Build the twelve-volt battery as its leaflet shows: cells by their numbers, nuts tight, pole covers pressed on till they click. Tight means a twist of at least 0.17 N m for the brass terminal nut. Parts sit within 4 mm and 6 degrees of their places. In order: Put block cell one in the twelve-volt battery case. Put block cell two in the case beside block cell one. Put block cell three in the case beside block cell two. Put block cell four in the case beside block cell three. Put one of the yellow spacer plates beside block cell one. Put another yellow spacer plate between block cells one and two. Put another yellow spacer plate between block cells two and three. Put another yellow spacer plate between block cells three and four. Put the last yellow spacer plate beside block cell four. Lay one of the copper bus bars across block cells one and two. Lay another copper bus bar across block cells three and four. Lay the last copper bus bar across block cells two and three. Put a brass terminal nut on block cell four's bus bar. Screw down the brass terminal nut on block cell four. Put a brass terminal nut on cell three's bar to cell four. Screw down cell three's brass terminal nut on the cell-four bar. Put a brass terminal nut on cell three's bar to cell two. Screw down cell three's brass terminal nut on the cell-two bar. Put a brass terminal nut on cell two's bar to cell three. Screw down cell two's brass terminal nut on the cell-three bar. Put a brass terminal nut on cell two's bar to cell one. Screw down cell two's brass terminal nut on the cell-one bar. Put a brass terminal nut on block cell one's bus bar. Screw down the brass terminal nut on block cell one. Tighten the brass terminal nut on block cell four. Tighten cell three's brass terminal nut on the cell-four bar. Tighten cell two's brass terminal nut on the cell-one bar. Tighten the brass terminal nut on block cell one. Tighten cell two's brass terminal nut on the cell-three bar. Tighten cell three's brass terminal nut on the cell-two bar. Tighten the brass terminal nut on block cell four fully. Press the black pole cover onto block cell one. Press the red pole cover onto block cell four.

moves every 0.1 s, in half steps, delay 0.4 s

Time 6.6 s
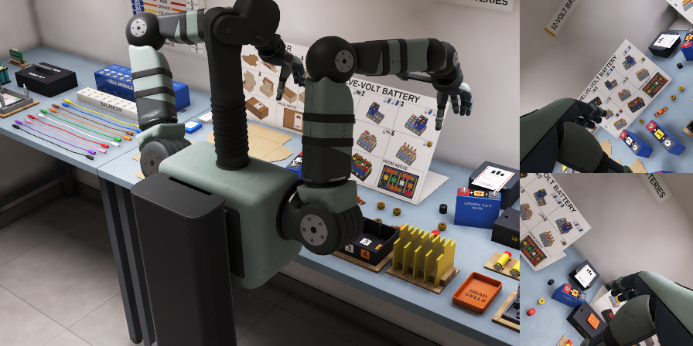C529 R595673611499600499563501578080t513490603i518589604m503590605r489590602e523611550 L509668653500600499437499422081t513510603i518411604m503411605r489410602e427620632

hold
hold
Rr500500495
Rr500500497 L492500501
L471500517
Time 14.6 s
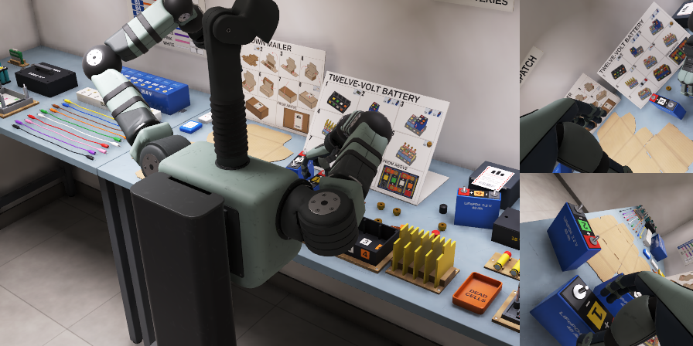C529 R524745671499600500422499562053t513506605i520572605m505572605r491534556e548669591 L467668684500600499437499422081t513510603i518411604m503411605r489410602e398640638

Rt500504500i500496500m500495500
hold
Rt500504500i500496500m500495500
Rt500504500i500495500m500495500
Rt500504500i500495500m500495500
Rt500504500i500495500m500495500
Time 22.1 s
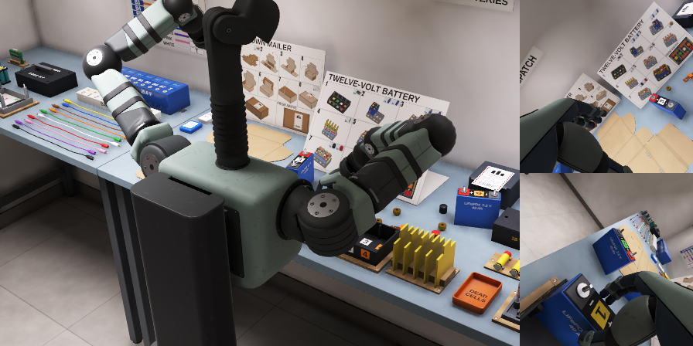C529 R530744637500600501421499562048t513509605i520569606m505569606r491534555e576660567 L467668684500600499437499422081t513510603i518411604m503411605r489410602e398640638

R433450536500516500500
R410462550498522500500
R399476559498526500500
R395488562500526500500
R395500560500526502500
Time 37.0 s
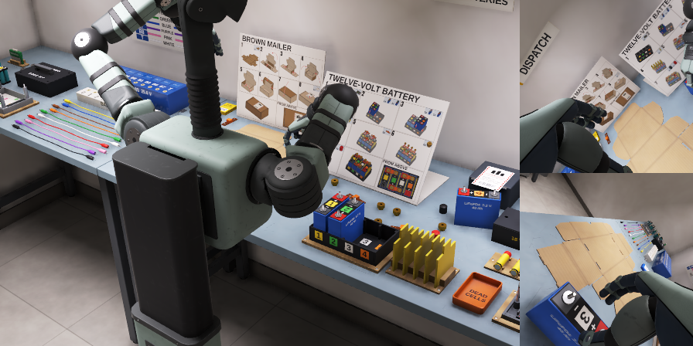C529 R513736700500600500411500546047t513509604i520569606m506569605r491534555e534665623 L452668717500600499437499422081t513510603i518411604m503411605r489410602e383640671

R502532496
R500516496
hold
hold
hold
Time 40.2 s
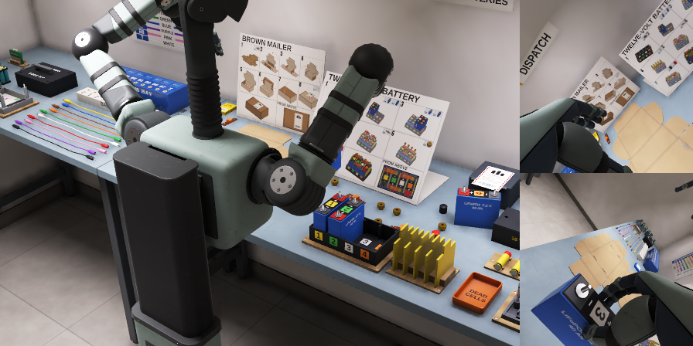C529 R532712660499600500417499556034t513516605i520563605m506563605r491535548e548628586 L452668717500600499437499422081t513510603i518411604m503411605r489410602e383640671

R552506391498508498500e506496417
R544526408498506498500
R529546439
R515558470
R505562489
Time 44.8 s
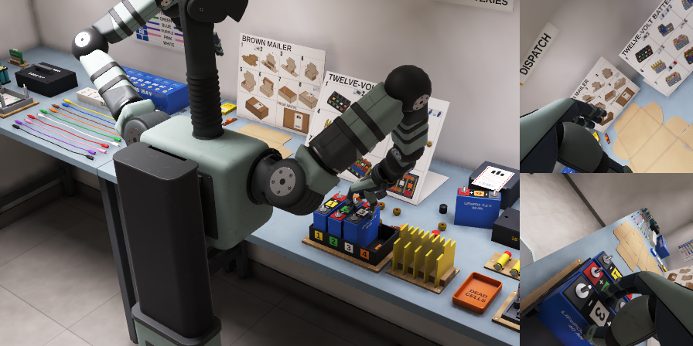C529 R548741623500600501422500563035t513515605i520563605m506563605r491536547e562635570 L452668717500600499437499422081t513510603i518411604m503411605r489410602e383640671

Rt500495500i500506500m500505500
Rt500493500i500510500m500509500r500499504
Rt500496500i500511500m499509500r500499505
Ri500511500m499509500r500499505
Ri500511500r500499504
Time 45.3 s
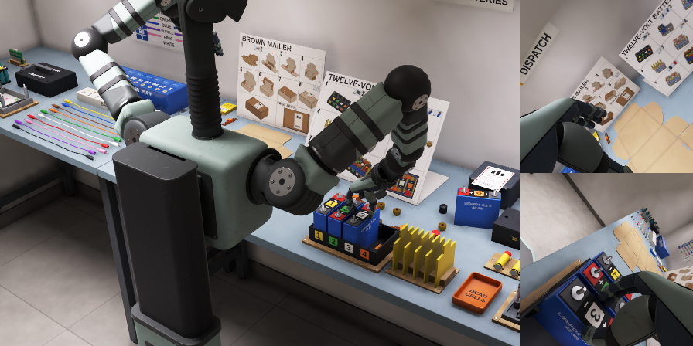C529 R548741623500600501422500563038t513513605i520564605m506565605r492535548e562635570 L452668717500600499437499422081t513510603i518411604m503411605r489410602e383640671

Ri501511500m500507501r500500503
Ri501511500r500500502
Ri501512500
R494496503
R494476503i501513499
R498452502500502500500i501508499m500500501
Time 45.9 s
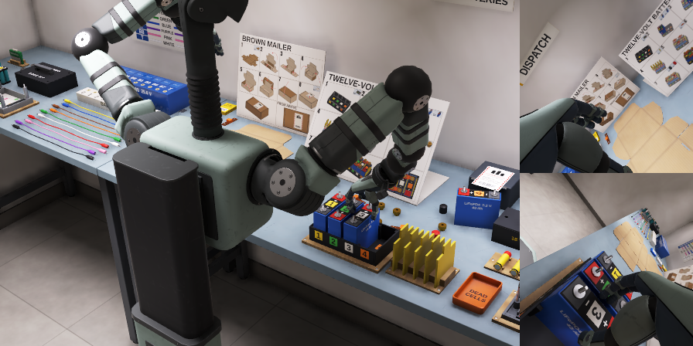C529 R549741622500600501422500563048t513509605i519568605m505571604r492534555e562635570 L453668717500600499437499422081t513510603i518411604m503411605r489410602e383640671

R522442504500512498500i500494500m500495500
R553444509500524500500i500490501m500494500
R590454518500538502500
R617466527500550502500m500497500
R629478532500556500500i500498500
R634486534500558500500
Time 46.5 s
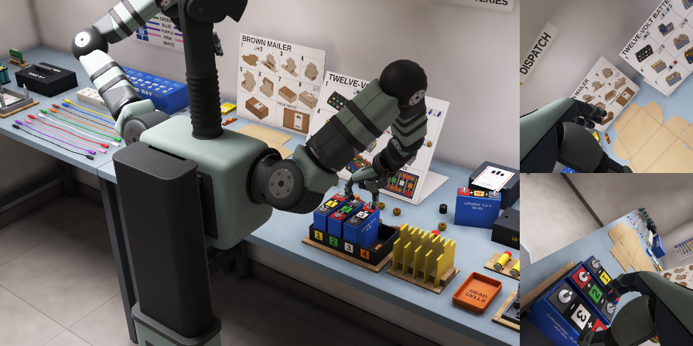C529 R550733624501600501425500566054t513509605i520578605m505574606r492534555e559630566 L452668717500600499437499422081t513510603i518411604m503411605r489410602e383640671

R632494534500558502500
R631500532500558500500
R633508532500558500500
R631516532502558500500
R621528531502554500500
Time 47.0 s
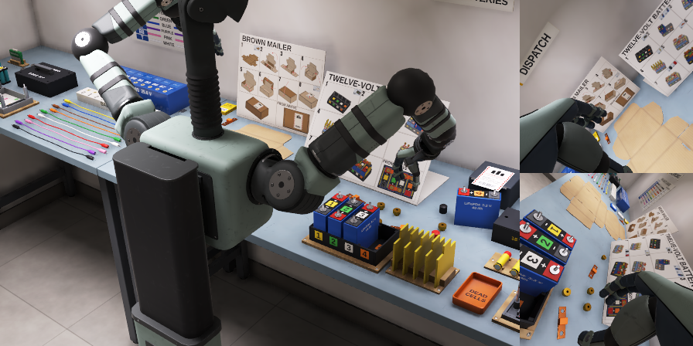C529 R584724632500600500466500594047t513509605i520569606m505569606r492534555e564636562 L453668717500600499437499422081t513510603i518411604m503411605r489410602e383640671

R605536527502546498500
R572540520502532498500
R539538510500518498500
R512524503
hold
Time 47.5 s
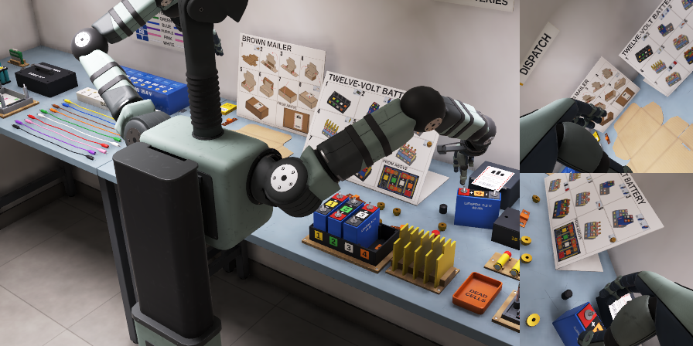C529 R616728640498600500513500599047t513509605i520569606m505569606r492534555e570648570 L452668717500600499437499422081t513510603i518411604m503411605r489410602e383640671

R498498498502500500500
R498498498
R498504498t499499500i500502500m500502500
R498520500t499497500i500503500m500504500
R498538500
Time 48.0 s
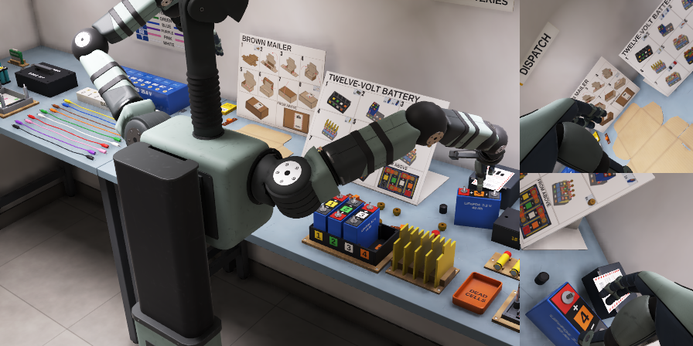C529 R627736643499600500529500596047t513509605i520569606m505569606r492534555e573657576 L452668717500600499437499422081t513510603i518411604m503411605r489410602e383640671

R498542498t500498500
R500532498500502500500
R500516498
hold
R496498498
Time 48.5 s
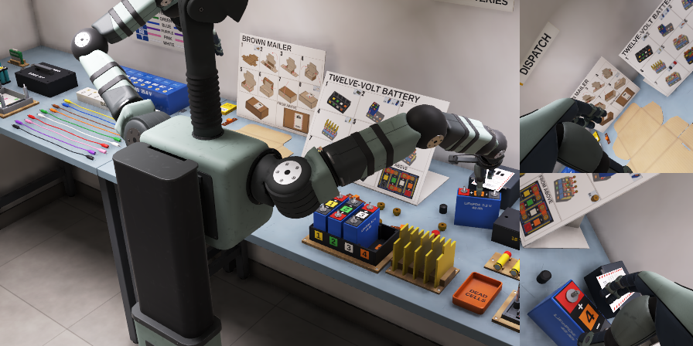C529 R627742644499600500529500596052t512507605i520572606m505572606r492534555e574662577 L452668717500600499437499422081t513510603i518411604m503411605r489410602e383640671

hold
Rt500502500i500499500m500498500
Rt500505500i500496500m500495500
hold
Rt500505500i500496500m500495500
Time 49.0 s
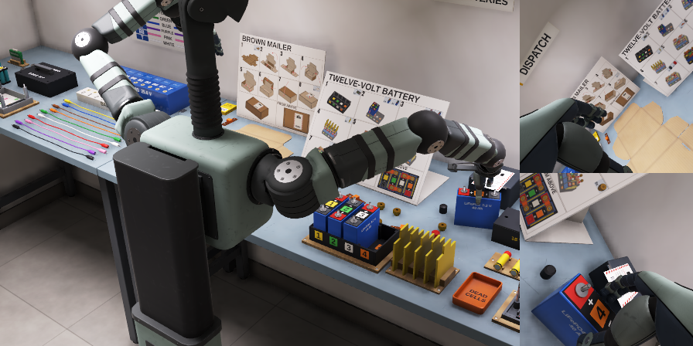C529 R627745644499600501530500595053t513506605i520572606m505573606r492534555e574663578 L452668717500600499437499422081t513510603i518411604m503411605r489410602e383640671

Rt500504500i500495500m500495500
Rt500504500i500495500m500494500
Rt500504500i500495500m500494500
Rt500504500i500499500m500500499
Rt500501500i500499500m500498499
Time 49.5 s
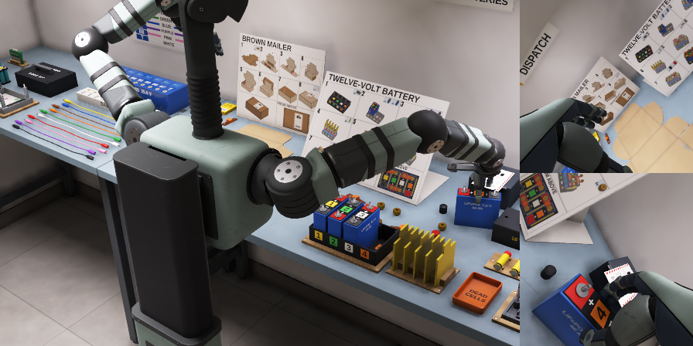C529 R627745644499600500530500595042t513512605i520567606m505566606r492534555e574663578 L452668717500600499437499422081t513510603i518411604m503411605r489410602e383640671

Rt501512498i499493499m500493498r500500499
Rt502523494i498486497m500486496r500500497
Rt503531489i498482495m499482494
R500494496t503530490
R500472496t503531489i499482495m499482494r500500498
R500446498r500500498
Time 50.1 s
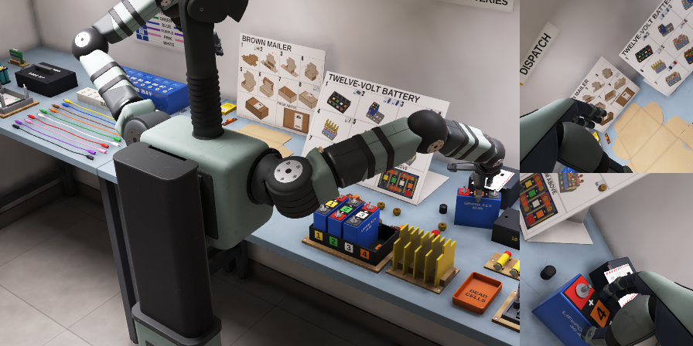C529 R627745644499600500530500595036t513516605i520564606m505564605r492534555e574663578 L452668717500600499437499422081t513510603i518411604m503411605r489410602e383640671

R498416502r500500498
R494400499502498498500i498483496r500500498
R483406493500494498500
R471418489500488500500r500501498e490458477
R443436475500472500500
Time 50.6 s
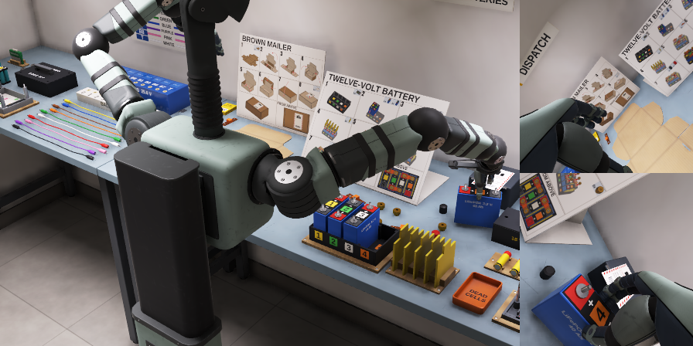C529 R628739643499600500530500595034t513516605i520563605m505563605r492534551e573657576 L453668717500600499437499422081t513510603i518411604m503411605r489410602e383640671

R416444461500458500500
R393456452500448500500r500501498
R383464448500444500500
R381476447500442500500
R379484449500440500500
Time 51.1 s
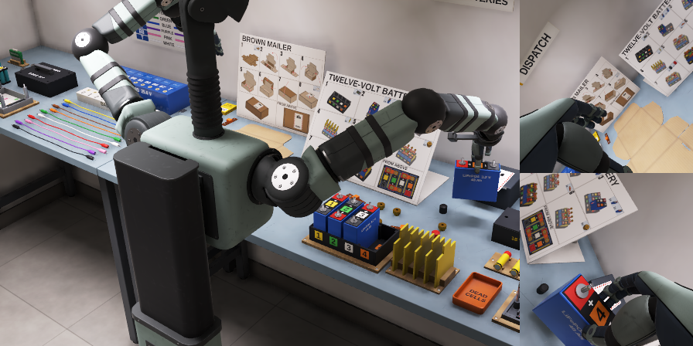C529 R621721641499600500519500598034t513516605i520563605m505563605r492535549e570646569 L453668717500600499437499422081t513510603i518411604m503411605r489410602e383640671

R379494449500438500500
R381502449500440500500
R383514446498440502500
R391526450498444502500
R416540463500458500500t501532488r500501500
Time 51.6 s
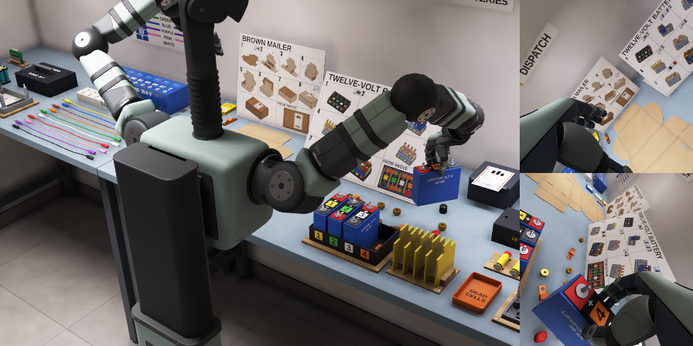C529 R591714628499600500469499595034t513516605i520563605m505563605r492536547e562632555 L452668717500600499437499422081t513510603i518411604m503411605r489410602e383640671

R444548477500472500500
R473550486
R491542493e522522518
R498522496500500500500e517518508
hold
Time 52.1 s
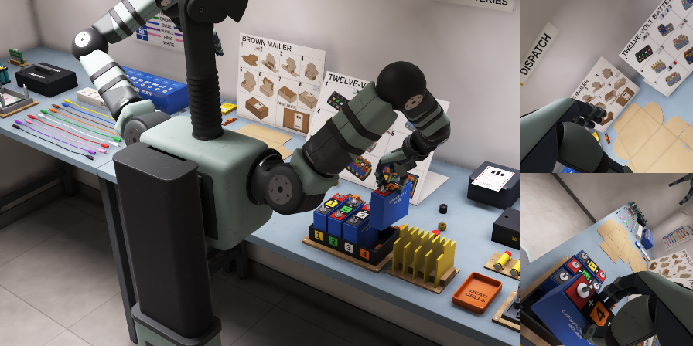C529 R562722615499600500425499566034t513516605i520563605m505563605r492536547e556627555 L452668717500600499437499422081t513510603i518411604m503411605r489410602e383640671

hold
hold
hold
hold
R488496505502502498500
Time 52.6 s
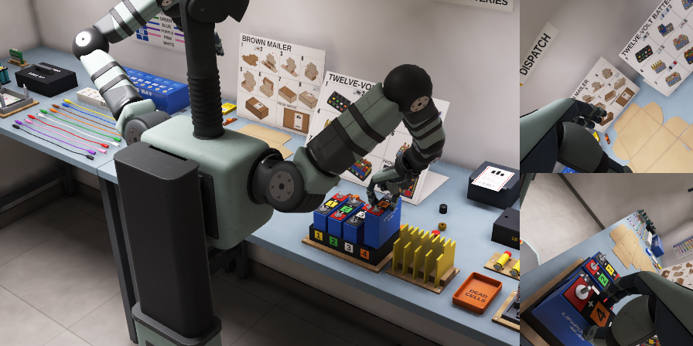C529 R560730614499600500423499564034t512516604i520562605m505563605r492537547e559629558 L453668717500600499437499422081t513510603i518411604m503411605r489410602e383640671

R481498510504502496500
R483500508504502496500
R492504501
R496506498
R500506498
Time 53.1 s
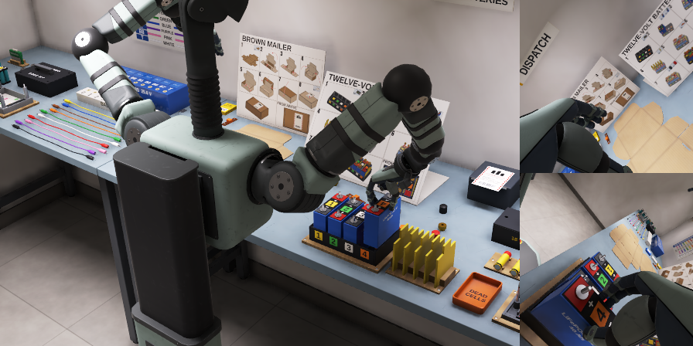C529 R558730615499600500423499564034t512516604i520562605m505563605r492537547e559629558 L453668717500600499437499422081t513510603i518411604m503411605r489410602e383640671

R500504498t504532489
R498502498
hold
hold
hold
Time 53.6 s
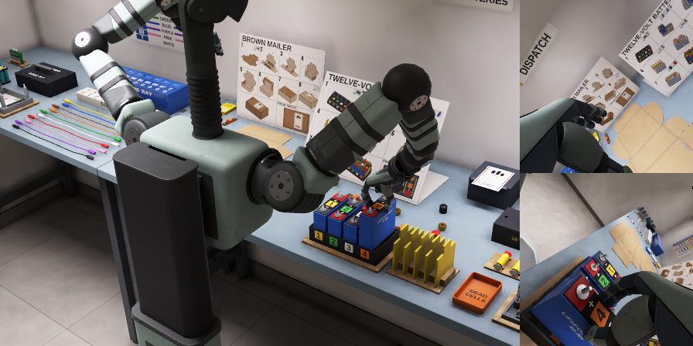C529 R557733616501600501424500565034t512516604i520562605m505563605r492537547e560630560 L453668717500600499437499422081t513510603i518411604m503411605r489410602e383640671

R500512498
R500530498500498500500
R500530498
R498518498
R498506498
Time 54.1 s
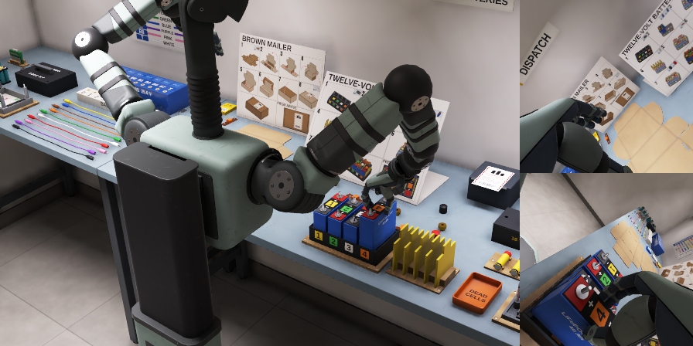C529 R557735615501600501424500565034t512516604i520562605m505563605r492537547e561631561 L452668717500600499437499422081t513510603i518411604m503411605r489410602e383640671

hold
hold
hold
R498498498t502525493i499487497m500487496
Rt501509498i500496499m500496499
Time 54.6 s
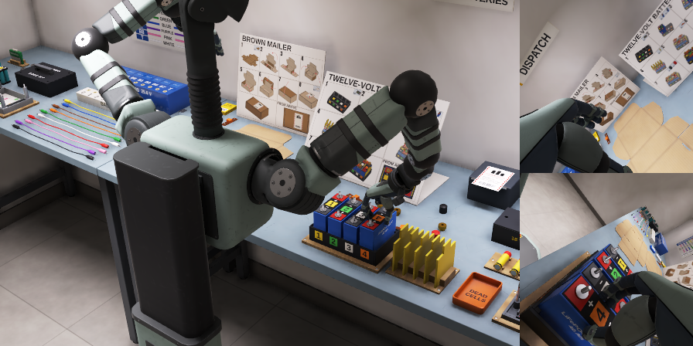C529 R557741615501600501423500564034t512516604i520562605m505563605r492537547e564635563 L453668717500600499437499422081t513510603i518411604m503411605r489410602e383640671

Rt500499500i500501500m500501500
R498496498
Ri500501500m500501500
Rt500496500i500504500m500504500r500499503
Rt500494500i500507500m500507500r500499504
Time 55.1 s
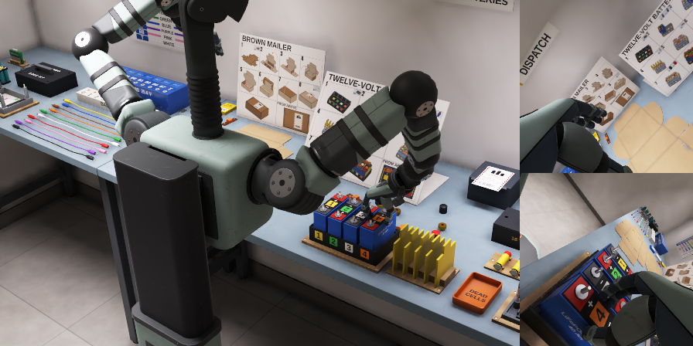C529 R557741615501600502423499564036t512514605i520563605m505563605r492537547e564635563 L453668717500600499437499422081t513510603i518411604m503411605r489410602e383640671

Rt500495500m500505500r500499504
Rt500498500i500507500r500499505
Ri500507500m501502500
Ri500507500r500499504
R496502500i500508500
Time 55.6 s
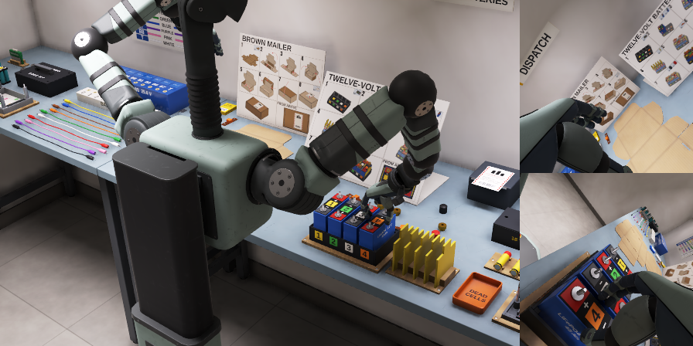C529 R557741615501600501423500564042t512511604i520565605m505567605r492536550e564635563 L452668717500600499437499422081t513510603i518411604m503411605r489410602e383640671

hold
Ri500509500
R498496500i500510500
R498478500i501510500
R500460498i501503500
R509452485i500495500m500499500
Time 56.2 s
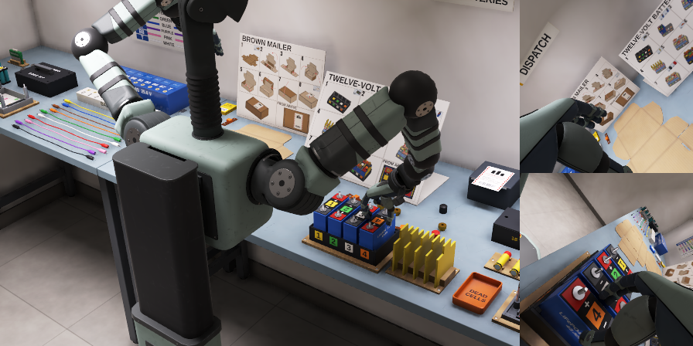C529 R557741615501600502423500564044t512510604i519566605m506568605r492534555e564635563 L452668717500600499437499422081t513510603i518411604m503411605r489410602e383640671

R522456472498502500500i500493500
R542468456498502502500
R557482447498502504500
R550498453
R533510469498502502500
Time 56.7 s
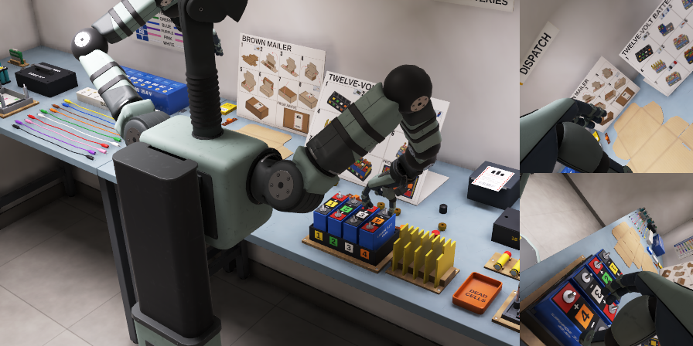C529 R559732613501600501424500565047t512510604i520571605m506569605r492534555e560630558 L452668717500600499437499422081t513510603i518411604m503411605r489410602e383640671

R515510485
R503502494
hold
hold
Rt500501500i500498500m500498500
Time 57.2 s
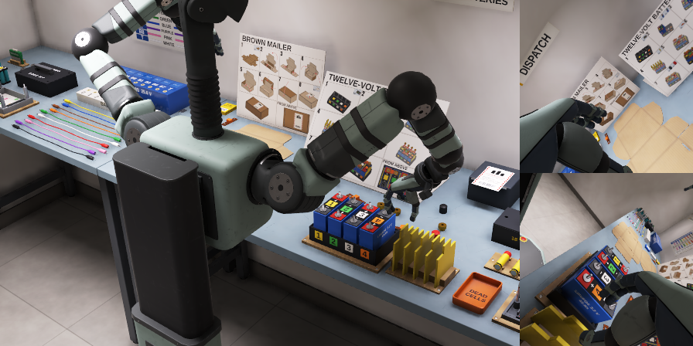C529 R570731603498600500425499566045t512510604i520569605m506568605r492534555e561631552 L453668717500600499437499422081t513510603i518411604m503411605r489410602e383640671

Rt500505500i500495500m500495500
Rt500508500i500491500m500492500
Rt500511500i500489500m500490500
Rt500511500i500489500m500489500
Rt500503500i500499500m500498500
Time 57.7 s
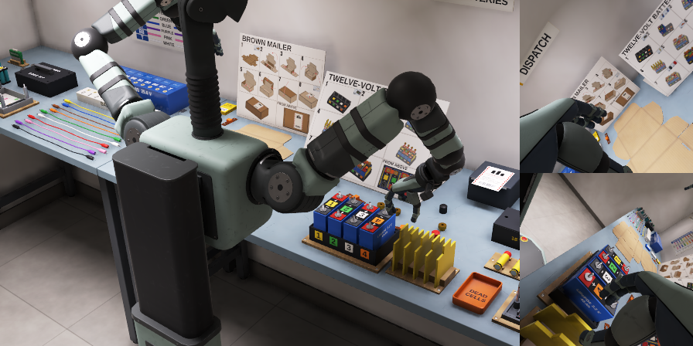C529 R570731603498600500425499566042t512511604i520567605m506566605r492534555e561631552 L452668717500600499437499422081t513510603i518411604m503411605r489410602e383640671

Rt501513497i499494499m499493498r500500498
Rt500501500i500498500m500498500r500499500
Ri499500500m500499500
Rt501509498i499495499m500495499r500500499
R498502498t500499500i500500501m500500501r500500501
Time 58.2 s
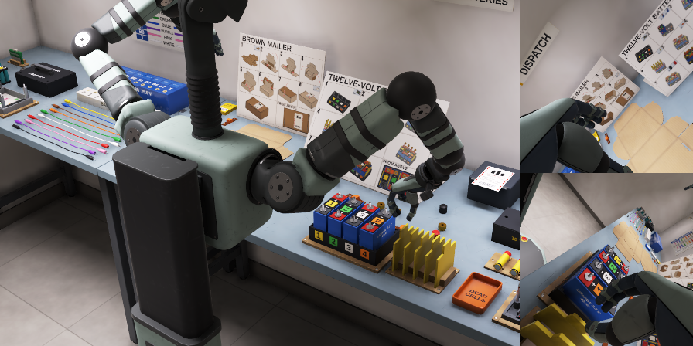C529 R570731603498600500425499566021t512522605i520556605m506556605r492534555e561631552 L452668717500600499437499422081t513510603i518411604m503411605r489410602e383640671

R500520498t500505499i500498500m500497500r500501500
R502538498502498500500t499495502i501501501m500502501r500500501
R502542498t500497501
R502534498
R500518498
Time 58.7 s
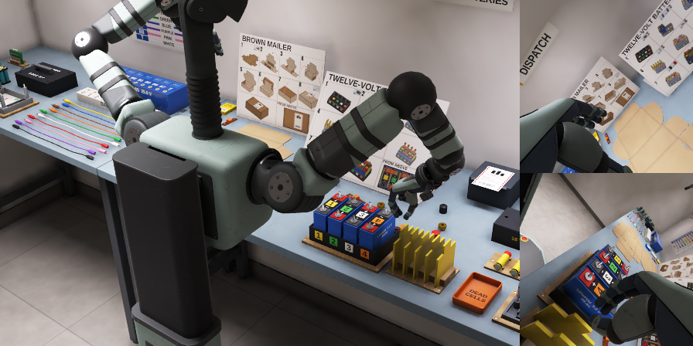C529 R570733603498600500425499566011t513529603i519553605m505552605r492534555e562632553 L452668717500600499437499422081t513510603i518411604m503411605r489410602e383640671

hold
hold
hold
Rt500502500i500497500m500498500
Rt500505500i500494500m500495500
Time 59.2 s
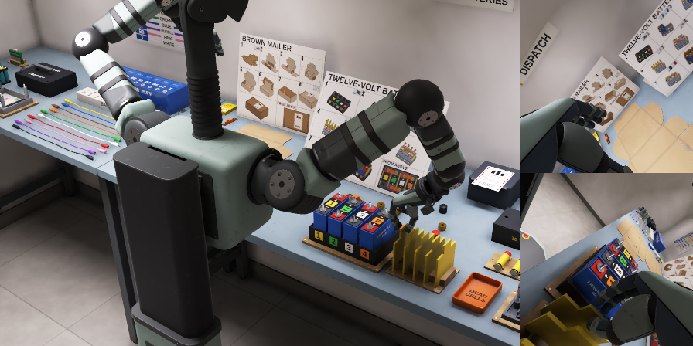C529 R570740603498600501424498565014t513526604i520553606m505553605r492534555e565636555 L453668717500600499437499422081t513510603i518411604m503411605r489410602e383640671

Ri500494500m500495500
Rt500505500i500493500m500494500
Rt500505500i500493500m500494500
Rm500494500
Rt500503499i499497499m500499499
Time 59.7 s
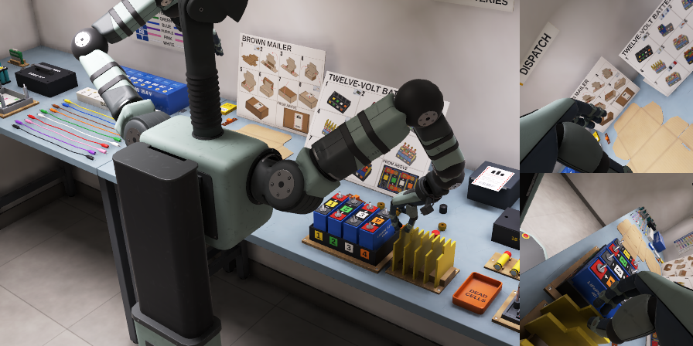C529 R570740603498600501424498565007t513529605i520548606m505549606r492534555e565636555 L452668717500600499437499422081t513510603i518411604m503411605r489410602e383640671

Rt501508497i499497498m500498498r500500499
Rt501513495i498496498m499497497r500500497
Rt502514495i499496498
R500494498i499496498
R500470498t502512496i499496498r500500498
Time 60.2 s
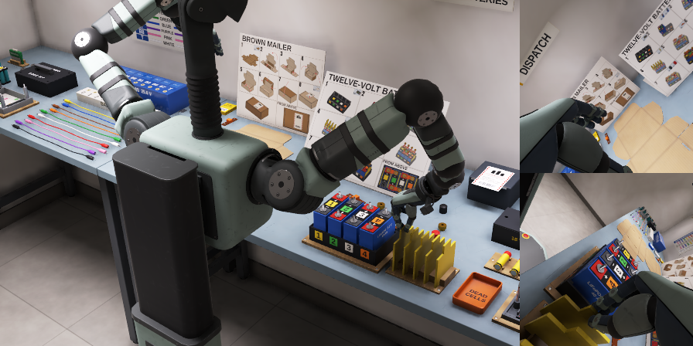C529 R570740603498600501424498565002t513530605i520543606m505545605r492534555e565636555 L452668717500600499437499422081t513510603i518411604m503411605r489410602e383640671

R498442498i499496498r500500498e476472478
R496420498e465462469
R496410498r500500498e461462469
R496410498e461464471
R490414505e464468475
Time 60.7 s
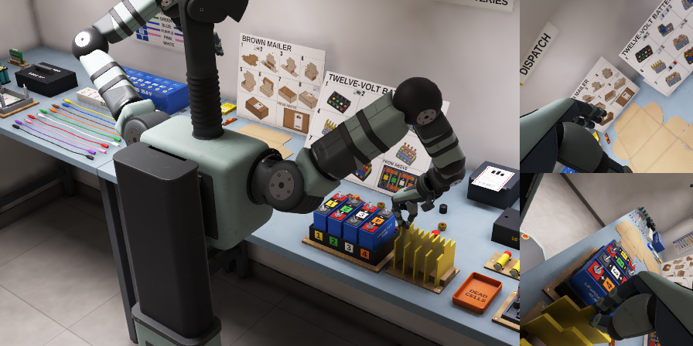C529 R571734603498600501424498565001t512531605i520543606m505545605r492534551e562633553 L453668717500600499437499422081t513510603i518411604m503411605r489410602e383640671

R468420525i499497498r500501498e464472485
R440428548500498500500e467476495
R418440568
R403454581500498502500
R395472586i499497498r500501499
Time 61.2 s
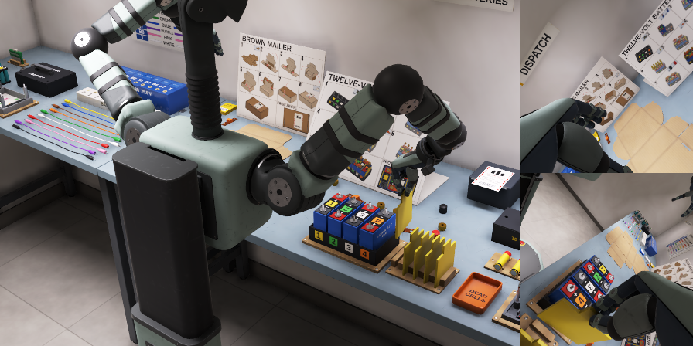C529 R567711606499600501424499565001t512531605i520542606m505545605r492534549e551623545 L452668717500600499437499422081t513510603i518411604m503411605r489410602e383640671

R395488586502498502500
R397510586
R403532579502498502500
R421558563
R446574543
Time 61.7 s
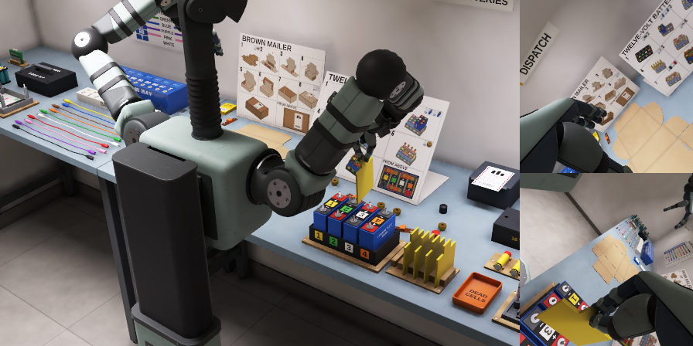C529 R542701627498600500423499564001t512531605i519542606m505545605r492536547e546618554 L452668717500600499437499422081t513510603i518411604m503411605r489410602e383640671

R474578520
R492572505
R500560498
R501552492
R502530496
